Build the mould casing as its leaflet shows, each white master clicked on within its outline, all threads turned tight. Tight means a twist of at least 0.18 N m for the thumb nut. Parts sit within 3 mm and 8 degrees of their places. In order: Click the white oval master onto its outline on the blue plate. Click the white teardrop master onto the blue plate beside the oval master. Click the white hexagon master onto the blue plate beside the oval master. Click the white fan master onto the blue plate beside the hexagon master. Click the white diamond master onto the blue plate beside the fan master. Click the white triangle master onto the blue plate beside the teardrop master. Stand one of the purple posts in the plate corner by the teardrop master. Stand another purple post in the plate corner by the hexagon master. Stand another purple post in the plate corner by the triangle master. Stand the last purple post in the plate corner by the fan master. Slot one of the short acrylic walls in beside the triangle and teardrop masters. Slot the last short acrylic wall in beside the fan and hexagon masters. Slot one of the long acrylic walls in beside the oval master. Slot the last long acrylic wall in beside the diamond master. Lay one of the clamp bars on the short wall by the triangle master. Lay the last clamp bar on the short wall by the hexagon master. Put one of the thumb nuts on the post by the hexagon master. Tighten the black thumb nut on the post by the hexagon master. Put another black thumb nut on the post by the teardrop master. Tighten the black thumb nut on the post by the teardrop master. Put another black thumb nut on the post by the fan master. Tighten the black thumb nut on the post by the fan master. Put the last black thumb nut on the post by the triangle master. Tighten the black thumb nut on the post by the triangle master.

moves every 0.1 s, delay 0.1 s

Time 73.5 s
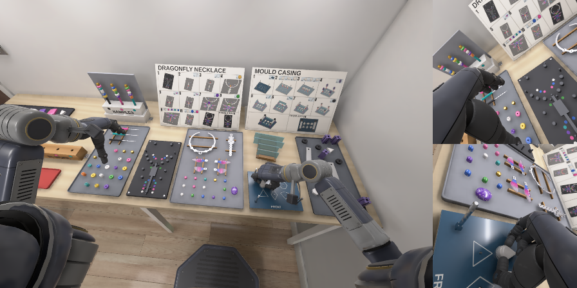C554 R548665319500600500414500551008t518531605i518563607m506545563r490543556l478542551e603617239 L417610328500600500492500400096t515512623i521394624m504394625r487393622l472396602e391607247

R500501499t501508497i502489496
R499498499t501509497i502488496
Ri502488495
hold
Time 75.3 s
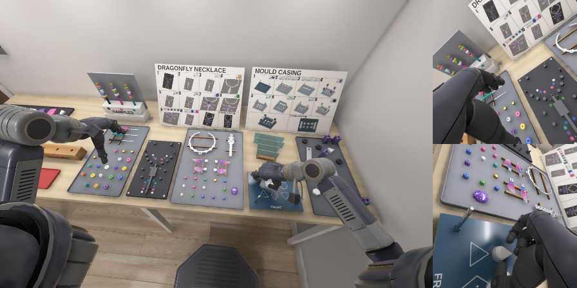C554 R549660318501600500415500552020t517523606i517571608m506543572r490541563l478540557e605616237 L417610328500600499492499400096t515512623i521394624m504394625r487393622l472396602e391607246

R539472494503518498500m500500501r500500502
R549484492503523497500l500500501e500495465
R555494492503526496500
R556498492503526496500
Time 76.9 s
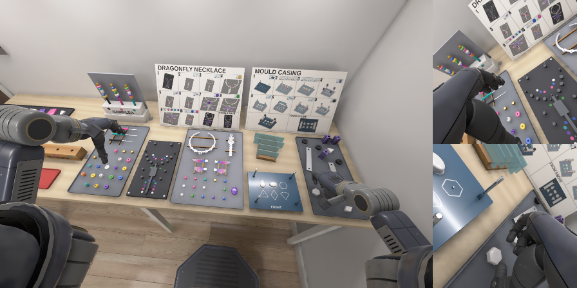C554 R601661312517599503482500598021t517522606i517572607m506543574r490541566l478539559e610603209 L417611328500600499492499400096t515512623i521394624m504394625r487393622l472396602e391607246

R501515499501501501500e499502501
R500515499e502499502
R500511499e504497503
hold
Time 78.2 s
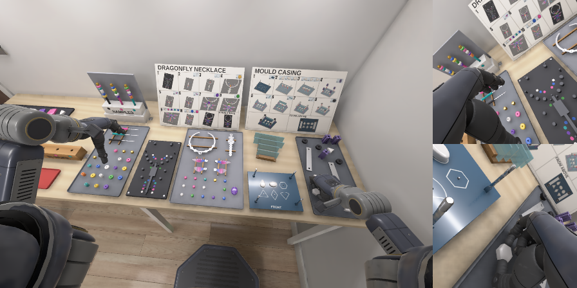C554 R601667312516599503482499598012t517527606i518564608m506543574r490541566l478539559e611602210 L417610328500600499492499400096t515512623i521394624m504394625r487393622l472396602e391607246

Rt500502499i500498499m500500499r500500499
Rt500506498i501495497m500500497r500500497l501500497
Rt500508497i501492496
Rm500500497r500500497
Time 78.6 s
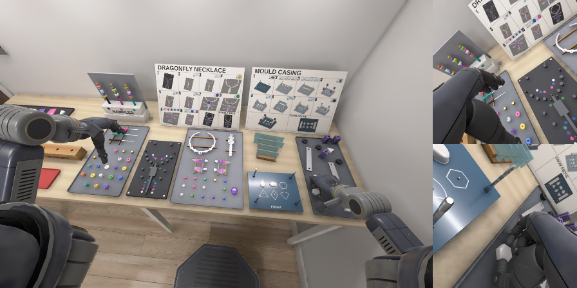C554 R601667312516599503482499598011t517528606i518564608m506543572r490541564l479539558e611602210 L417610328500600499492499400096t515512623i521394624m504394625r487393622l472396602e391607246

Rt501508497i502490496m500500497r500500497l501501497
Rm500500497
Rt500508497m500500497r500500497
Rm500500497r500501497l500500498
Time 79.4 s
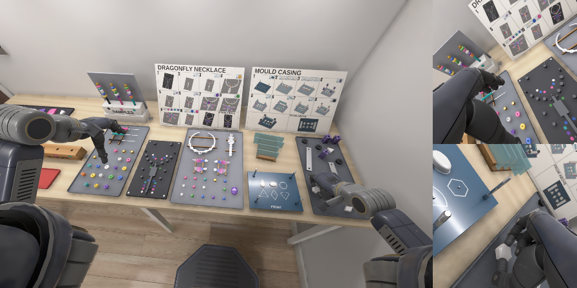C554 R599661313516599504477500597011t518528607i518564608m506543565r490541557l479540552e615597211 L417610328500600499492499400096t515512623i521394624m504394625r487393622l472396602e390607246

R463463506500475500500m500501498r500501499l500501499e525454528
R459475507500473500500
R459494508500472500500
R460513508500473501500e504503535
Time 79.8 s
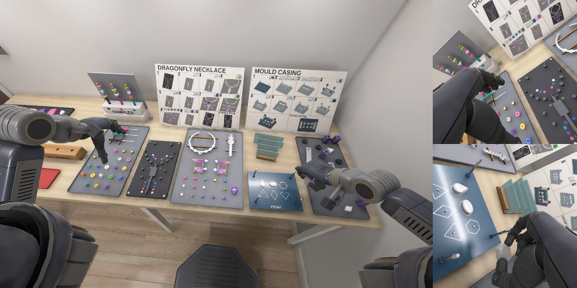C554 R585649316514599509447500585011t518528607i518564608m506544563r490542556l478541551e626577223 L417610328500600500492500400096t515512623i521394624m504394625r487393622l472396602e391607246

R468525506500478501500e498517530
R478529503500485500500
R488522501500492500500
R495509499
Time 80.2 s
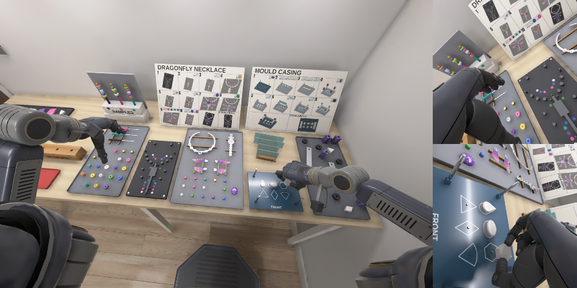C554 R570657318511599512422500563011t518528607i518564608m506544563r490542556l478541551e627581236 L417610328500600499492499400096t515512623i521394624m504394625r487393622l472396602e391606246

R499501498500499500500
hold
hold
R501505500501498500500t500509496i502488494m500501500r499501499l500501500
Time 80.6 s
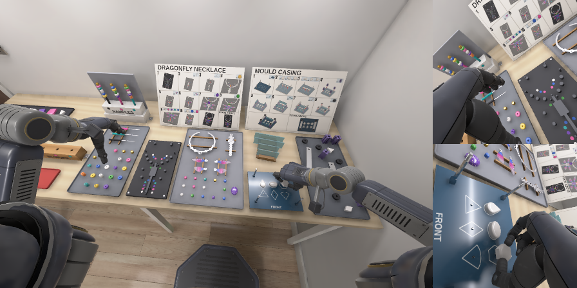C554 R569660319510599513420500560011t518528607i518564608m506544563r490542556l478541551e626582238 L417610328500600500492500400096t515512623i521394624m504394625r487393622l472396602e391606246

R500510500501497501500
R500512499500498501500
R500510499500499500500t500510495
R500509499
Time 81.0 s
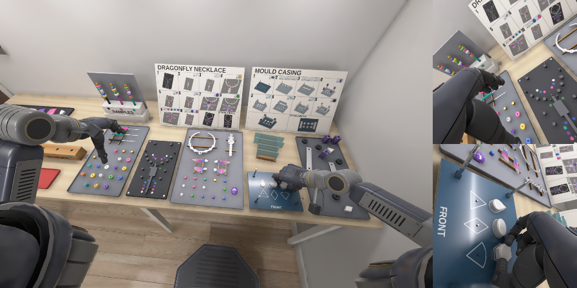C554 R569664319509599514418499557012t518528607i518564608m506545563r489543556l478542551e625584238 L417610328500600499492499400096t515512623i521394624m504394625r487393622l472396602e390606246

R500510499
R500510499
R500508499
R500503499
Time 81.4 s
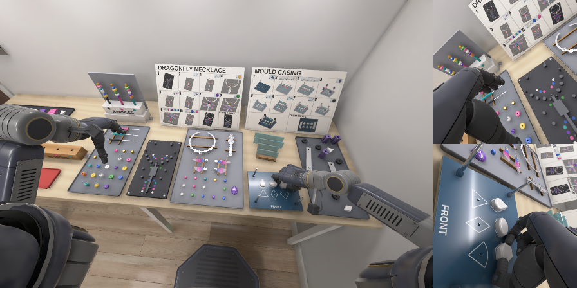C554 R569665320509599514418499557012t518529605i518565607m506545563r489543556l478542551e625586239 L417610329500600500492500400096t515512623i521394624m504394625r487393622l472396602e391607247

R500499499
R500498499
hold
hold
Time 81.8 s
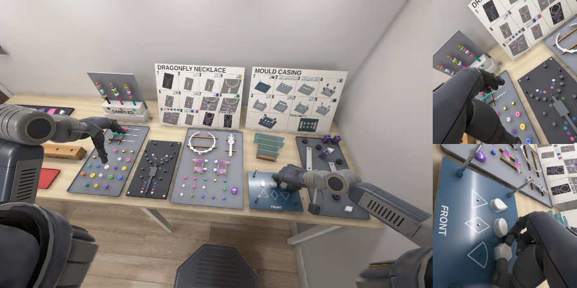C554 R569664318509599513418500557012t518529606i518564608m506545563r489543556l478542551e625585238 L417610328500600499492499400096t515512623i521394624m504394625r487393622l472396602e390606246

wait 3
R500498500
hold
hold
Re498504497
Re493518489
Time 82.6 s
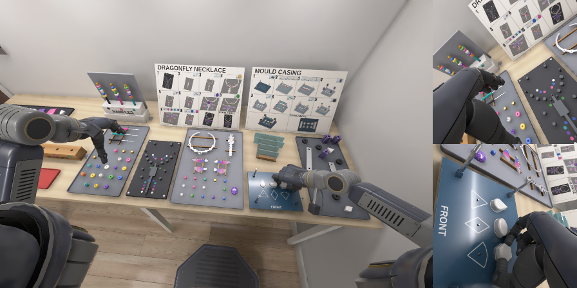C554 R569664319509599513418500557011t518529607i518564609m506545563r489543556l478542551e625585238 L417610328500600499492499400096t515512623i521394624m504394625r487393622l472396602e390606246

Re487530483
Re483534482
Re480533484
Re478532486
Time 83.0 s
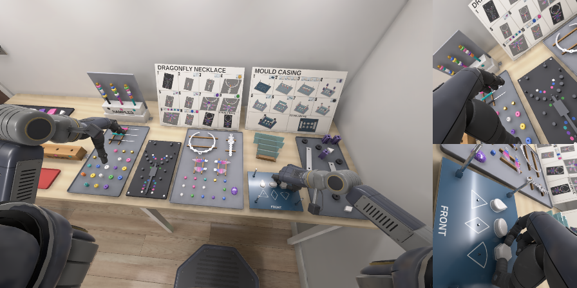C554 R569664319509599513418500557011t518529607i518564609m506545563r489543556l478542551e620596231 L417610328500600499492499400096t515512623i521394624m504394625r487393622l472396602e391607246

Re475532488
Re473531490
Re476526493
hold
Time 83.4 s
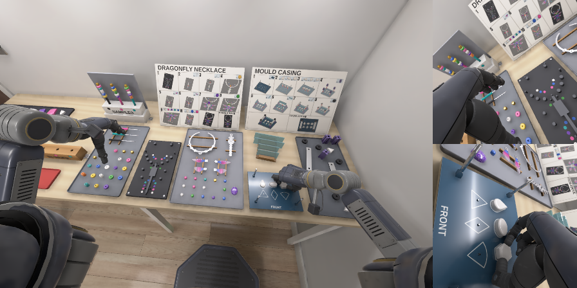C554 R569665319509599513418500557011t518529607i518564609m506545563r489543556l478542551e610610226 L417610328500600499492499400096t515512623i521394624m504394625r487393622l472396602e391607246

hold
hold
R500500499
hold
hold
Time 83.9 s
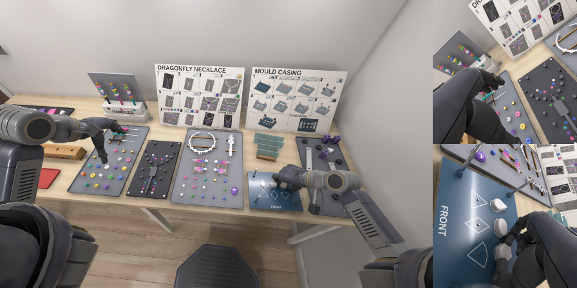C554 R569664319509599513418500557011t518529607i518564609m506545563r489543556l478542551e606613225 L417610328500600499492500400096t515512623i521394624m504394625r487393622l472396602e391606246

hold
Rt500507497i501491496
Rt500502499i500497499
Rt500499500i500501500
Rt500497500i500502500
Rt500496500i500504500
Rt499495501i499506500m500500501r500500501
Rt499497500i499504499m500499505r500499502l500500503
R500499499t499499500m500499506r500498506l501498505
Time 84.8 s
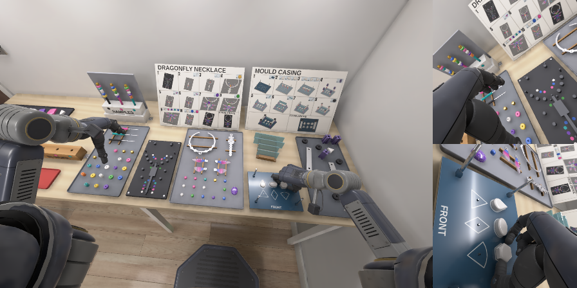C554 R569664319509599513418500557019t517524607i518569609m506545563r490543556l478542551e606613225 L417610328500600499492499400096t515512623i521394624m504394625r487393622l472396602e391607246

R501496499m500500506r500499504l501498506
R502486500500499500500m500500506r500499506l500499503
R505476501500496500500m500499505r500499505l500500502
R514469502498492501500m500499504l500500502
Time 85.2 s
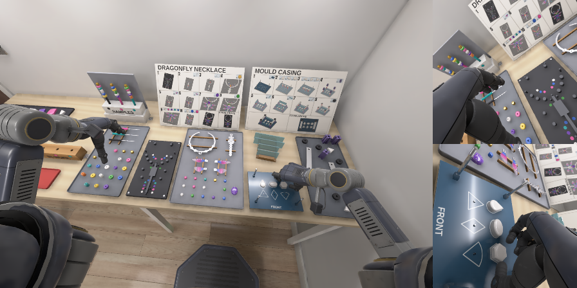C554 R570660319509599514417500556019t517523607i517570608m506544571r490541563l478540557e607612225 L417610328500600499492500400096t515512623i521394624m504394625r487393622l472396602e391607246

R523467503497488501500
R532473506497483502500
R538482508496479502500
R540495509495478502500l501499501
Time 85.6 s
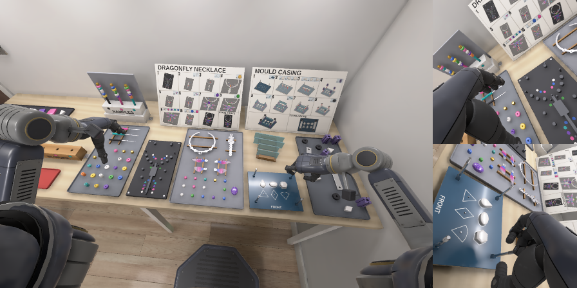C554 R581648321504599511407500537019t517523607i517570608m506544574r490540566l478540559e615604232 L417610328500600500492500400096t515512623i521394624m504394625r487393622l472396602e391607246

R540507509495478501500
R539519508496478501500
R537526507496479500500e499487542
R532527506496482499500e495488542
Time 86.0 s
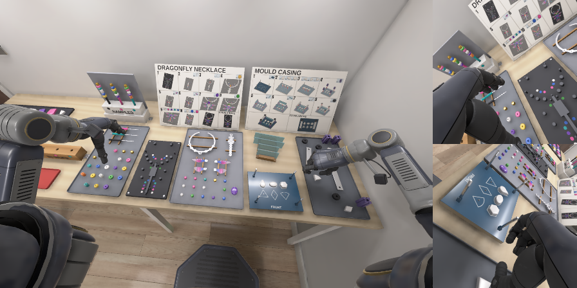C554 R598653325499600504400499504019t517523607i517570608m506544574r490540566l479539559e619596248 L417610328500600499492500400096t515512623i521394624m504394625r487393622l472396602e390607246

R525523505497486499500e492491537
R514513502
R505503500500498499500
hold
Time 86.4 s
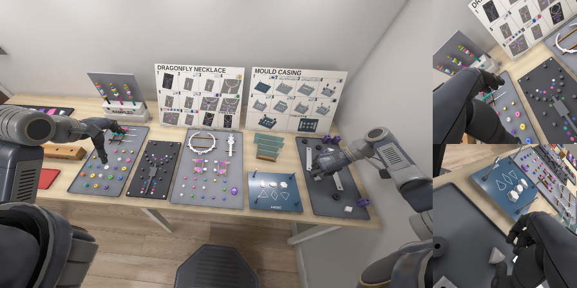C554 R607661327499600500401499488019t517523607i517570608m506544574r490540566l479539559e616593262 L417610328500600499492499400096t515512623i521394624m504394625r487393622l472396602e391607245

hold
hold
hold
R499501499
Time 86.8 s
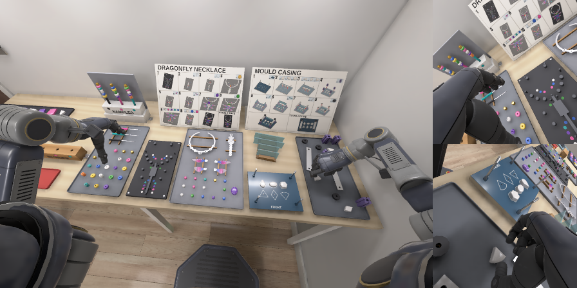C554 R607661327500600501401500487019t517523607i517570608m506544574r490540566l479539559e616593263 L417610328500600500492500400096t515512623i521394624m504394625r487393622l472396602e391607246

hold
hold
R500500498
R500506498
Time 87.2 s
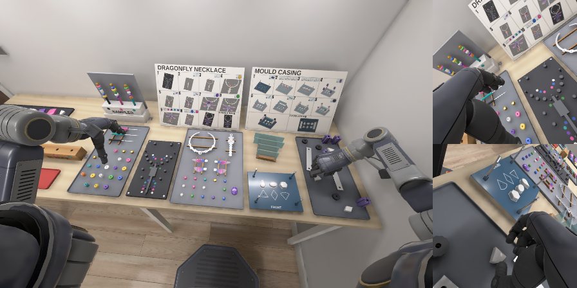C554 R607661327500600501401500487019t517523607i517570608m506544574r490540566l479539559e616593262 L417610328500600499492499400096t515512623i521394624m504394625r487393622l472396602e391607245

R500513497499500499500
R500514498
R500510499
R500505499
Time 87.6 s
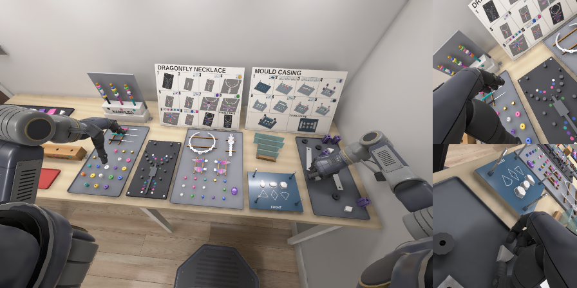C554 R607666326500600499401500487019t517523607i517570608m506544574r490540566l479539559e615595263 L417610328500600499492499400096t515512623i521394624m504394625r487393622l472396602e391607245

hold
hold
Rt501504500i500496500
Rt501505500i500495500
Ri500495500
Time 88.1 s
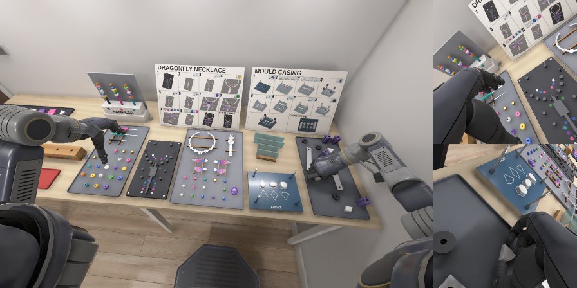C554 R607667326500600500401500487016t517525607i517568608m506544574r490540566l479539559e615595264 L417610328500600499492500400096t515512623i521394624m504394625r487393622l472396602e391607245

Ri500495500
Rt500502500i501495500
Rt499498499i500499499
Rt500501498i501498498m500500499r500500499l500500499
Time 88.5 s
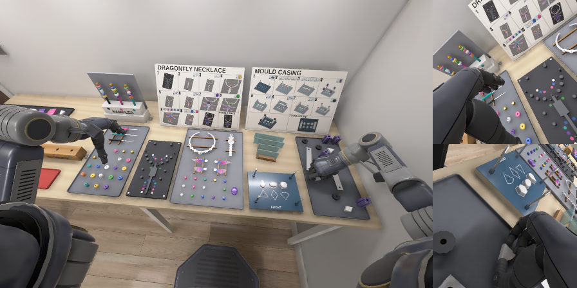C554 R607667326500600500401500487011t517528607i518564608m506544574r490540566l479539559e615595264 L417610328500600499492499400096t515512623i521394624m504394625r487393622l472396602e391607245

Rt500504497i500496497m500500497r500500497l501500497
Rt501505498i501495498
Rt501506498i501494498m500500497r500500497l501501497
Ri501493498m500500497r500500497l501500498
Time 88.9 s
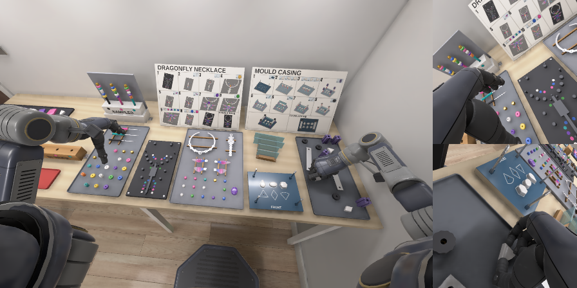C554 R607667326500600500401500487010t518529606i518564607m506544571r490540563l479539557e615595264 L417610328500600499492499400096t515512623i521394624m504394625r487393622l472396602e391607245

Rt500506498m500500497l500500498
Ri501492497m500500497r500500497l500500498
R498498499500499500500m500500497l500500498
R493490496500496500500t500506497m500500497r500501497l500501498
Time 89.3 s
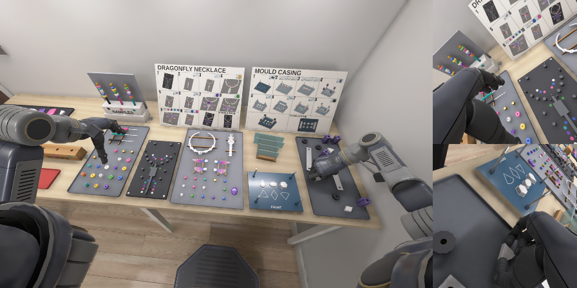C554 R607667326500600500401500487010t518529606i518564608m507544568r490540560l479540554e615595264 L417610328500600499492499400096t515512623i521394624m504394625r487393622l472396602e391607246

R485480492500492500500i501491496m500500497l500501498
R476475487501488500500m500500497r500501498
R467475482500483500500i502491496m500501498r500501498l500501499e507494491
R461481479500479500500t501507497l500501499e505495496
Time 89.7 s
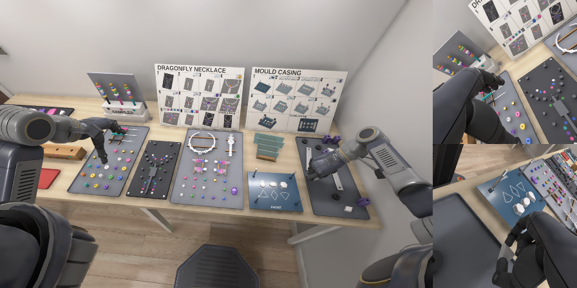C554 R598658322501600501404501472010t518529607i518563608m507544564r490541557l478541552e617594260 L417610328500600499492499400096t515512623i521394624m504394625r487393622l472396602e390607245

R458488478500477500500m500501499r500501499e501499499
R456500478499477501500r500502499e496505504
R456510478499477501500e493507508
R460513479500478500500
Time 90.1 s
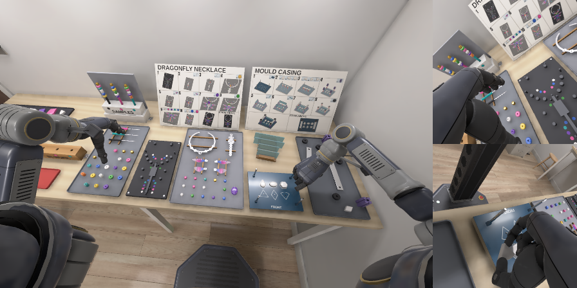C554 R580656313501600500419501441010t518529607i518563608m507545563r490542556l478542551e618594259 L417610328500600499492499400096t515512623i521394624m504394625r487393622l472396602e391606246

R467512482500482500500
R481508489500490501500
hold
hold
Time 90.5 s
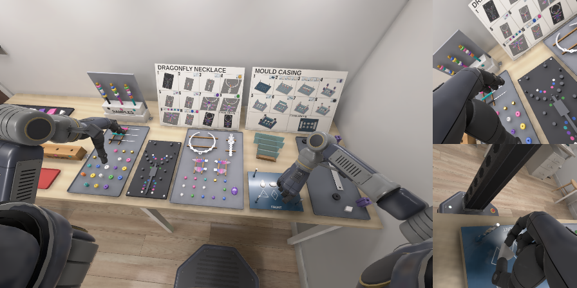C554 R569660307501600501434501425010t518529607i518563608m507545563r490543556l478542551e615597262 L417610328500600499492499400096t515512623i521394624m504394625r487393622l472396602e391606246

hold
hold
R500504501t500509496i501489495
R500509502i502489494
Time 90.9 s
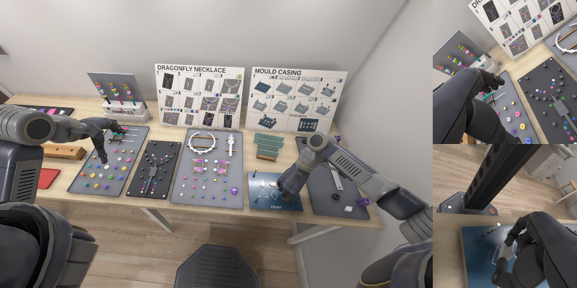C554 R569660307500600501434501425010t518529607i518563608m507545563r490543556l478542551e614597262 L417610328500600499492499400096t515512623i521394624m504394625r487393622l472396602e391607246

R500511501500499500500t500511495i502487494
R500511499t501511495
R500510499
R501510499
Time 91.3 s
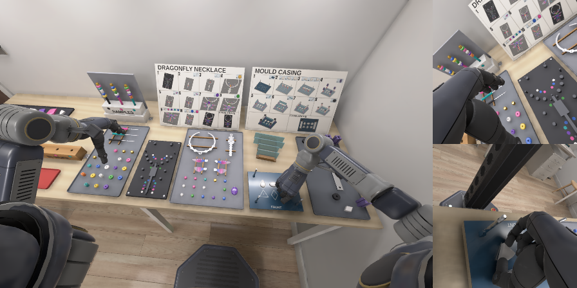C554 R569664308500600500434500425010t518529607i518563608m507545563r490543556l478542551e613599263 L417610328500600499492500400096t515512623i521394624m504394625r487393622l472396602e391607246

R501509499
R501508499
R501503499
R501499499
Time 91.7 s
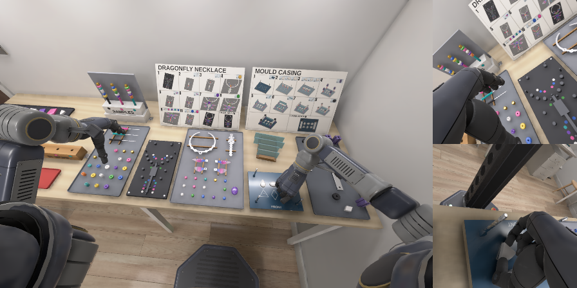C554 R569665308500600500434501425010t518529606i518564607m507545563r490543556l478542551e613599263 L417610328500600500492500400096t515512623i521394624m504394625r487393622l472396602e391607246

R501498499
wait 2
Rt501508496i502490495
Rt500503499i500497499
Rt500499500i500501500
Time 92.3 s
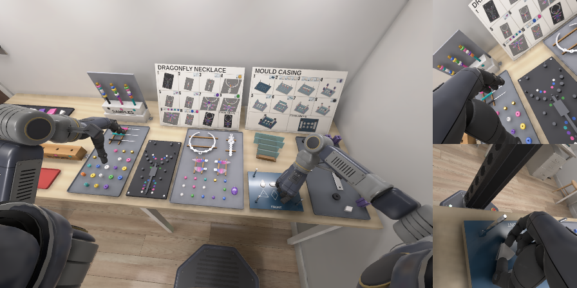C554 R569664308500600500434501425010t517529607i518563608m507545563r490543556l478542551e613599263 L417610328500600499492500400096t515512623i521394624m504394625r487393622l472396602e391606246

Rt500497500i500502500
Rt500495501i500503500
Rt500495500i500504500
R500500499t500498500
Ri500503499m500500502r500499501l500499501
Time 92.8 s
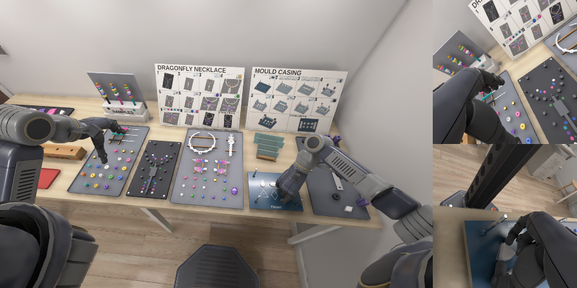C554 R569664308500600501434501425017t517524607i517567609m507545563r490543556l478542551e613599263 L417610328500600499492499400096t515512623i521394624m504394625r487393622l472396602e391606246

R500498499500501500500i500501499m500499506r500499502l500500503
R503489498501504501500t500501499m500498507r500498506l500499503
R507478497501509501500m500499507r500499504l501498506e510492487
R513472496502517501500i500499500m500500506r500497504e514492476
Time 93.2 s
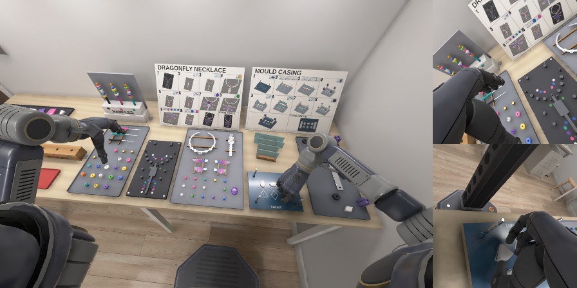C554 R570661307500600501431501428017t517525607i517569608m507543569r490541560l478541554e614598261 L417610328500600499492499400096t515512623i521394624m504394625r487393622l472396602e391607245

R518471494503524501500r500498503l500500503e513496465
R520474493503527501500r500499503l500500502e510499460
R520479494504528501500r500500502e506501459
R521487494504528500500r500500502e501504458
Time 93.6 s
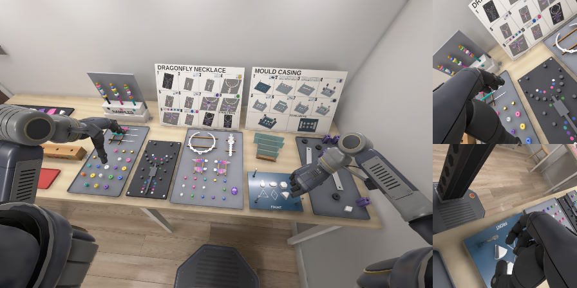C554 R577649306500600506410502457016t517525606i517568608m507544574r490539564l478539558e619596247 L417610328500600500492500400096t515512623i521394624m504394625r487393622l472396602e390606246

R521493494504529500500r500500502l501500501e497506458
R521498494504529500500r500501501
R521501493504529499500r500501501
R521504493504529498500
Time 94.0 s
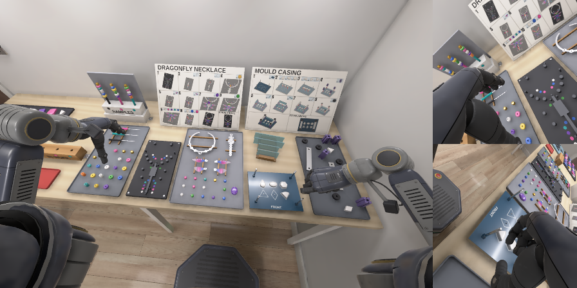C554 R587647304504599511400504501016t517525606i517568608m507544574r490540565l479539560e618599228 L417610328500600499492499400096t515512623i521394624m504394625r487393622l472396602e391607246

R520506494504528498500
R517506495503524498500e485508473
R514505496502519498500e488505480
R512504497502517498500e504483481
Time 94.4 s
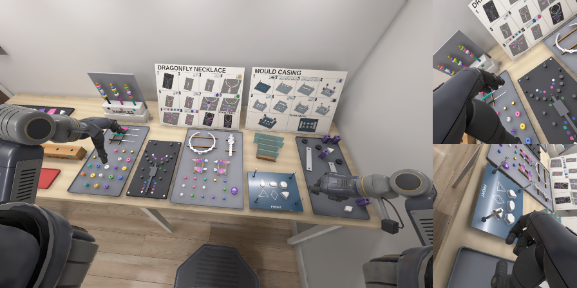C554 R596649302512598513408506540016t517525606i517568608m507544574r490540566l479539560e611604214 L417610328500600499492500400096t515512623i521394624m504394625r487393622l472396602e390606246

R512504497502518498500e525446481
R514505495502520498500e530429485
R517506493502522498500e521438491
R519507494502525497500e512454496
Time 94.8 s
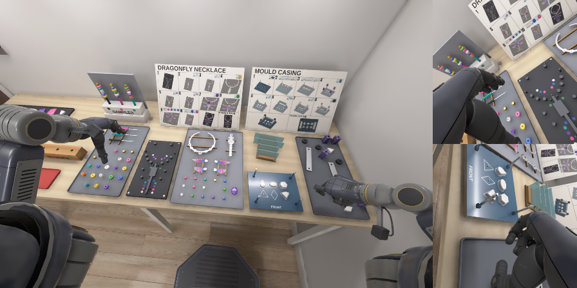C554 R602652301518598511424507565016t517525606i517568608m507544574r490540566l479539560e618586206 L417610328500600499492499400096t515512623i521394624m504394625r487393622l472396602e390607246

R520507494502528496500e507465499
R519507494501528496500e503480499
R519507495501528497500e501492500
R520507495501528497500e500500501
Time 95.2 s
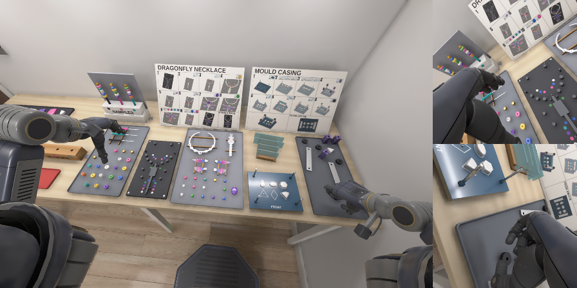C554 R611655298527596503457509590016t517525606i517568608m507544574r490540566l479539560e622570205 L417610328500600499492499400096t515512623i521394624m504394625r487393622l472396602e391607246

R520507496500528496500e499510501
R520506496500529495500e497519501
R521506496500530495500e495526502
R520506496499527496500e498521507
